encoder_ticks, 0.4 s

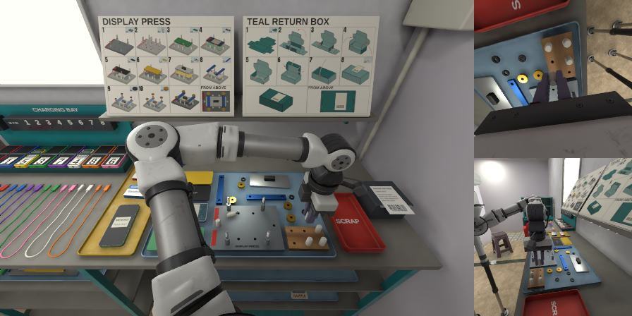R joints -32 107 86 122 73 84 1, 583 -206 97, 0 1 -100, -100 1 0, 15. Torso joints 638. Base. Head 0 38. Camera 256 0 562, 79 0 -62, 0 -100 0
1685,3271,3028,3438,2878,3009,2054,15,638,0,0,2048,2048,2481

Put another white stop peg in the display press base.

1492,3269,2949,3526,2840,3045,2142,7,638,0,0,2048,2049,2481
